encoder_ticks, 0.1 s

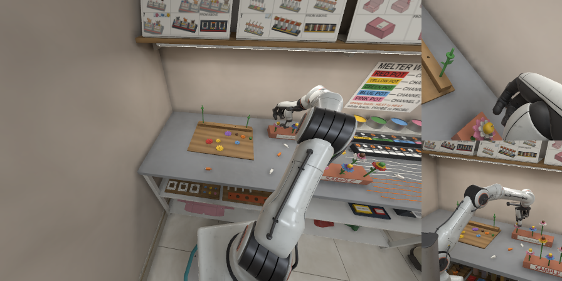R joints 40 38 70 21 58 -81, 700 -381 117, 3 -1 -100, 99 13 3, 30, tips 22 30 157, 23 102 158, 9 61 105, -14 58 92, -31 57 82. Torso joints 419. Base. Camera 23 145 689, 70 -8 -71, -12 -99 0
2500,2481,2843,2291,2703,1122,30,22,30,157,23,102,158,9,61,105,-14,58,92,-31,57,82,419,0,0,2048

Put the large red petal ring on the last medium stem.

2500,2477,2838,2284,2712,1127,30,23,30,157,22,102,158,9,61,105,-14,57,94,-30,57,83,419,0,0,2048
